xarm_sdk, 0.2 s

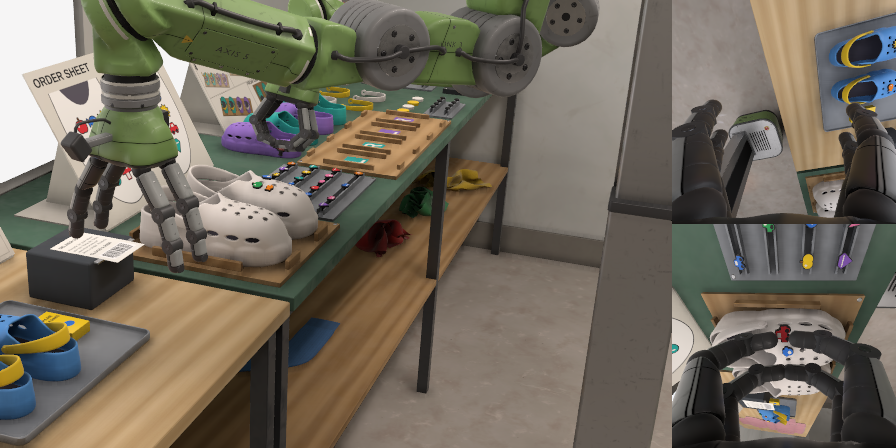R 526 -101 123, 13 30 -94, -99 3 -13, 10, tips 18 -13 131, 18 13 131, -18 7 128, -18 -6 128. L 414 594 227, 0 -1 -100, 97 -26 0, 126, tips 18 74 147, 18 -74 147, -18 -74 147, -18 74 147. Base. Camera -87 1448 626, 28 -89 -36, -95 -32 4
right.set_servo_cartesian([526.2, -100.7, 123.2, -172.3, 17.6, -89.3])
right.set_gripper_position(65)
right.move_thumb(18.0, -12.9, 131.0)
right.move_index(18.4, 12.6, 131.1)
right.move_middle(-18.4, 6.5, 127.5)
right.move_ring(-18.4, -5.9, 127.7)
left.set_servo_cartesian([413.9, 593.7, 227.1, 180.0, 0.3, 74.8])
left.set_gripper_position(850)
left.move_thumb(18.4, 74.0, 146.6)
left.move_index(18.4, -74.1, 146.5)
left.move_middle(-18.4, -74.1, 146.5)
left.move_ring(-18.4, 74.1, 146.5)
base.move(0.0, 0.0, 0.0)

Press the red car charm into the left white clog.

right.set_servo_cartesian([490.6, -63.1, 126.0, -170.3, 21.5, -88.7])
right.set_gripper_position(0)
right.move_thumb(18.1, -4.9, 126.0)
right.move_index(18.4, 1.6, 125.0)
right.move_middle(-18.4, 2.5, 125.5)
right.move_ring(-18.4, -1.9, 125.6)
left.set_servo_cartesian([413.9, 593.8, 227.2, 180.0, 0.3, 74.8])
base.move(-0.1, -0.1, 0.0)
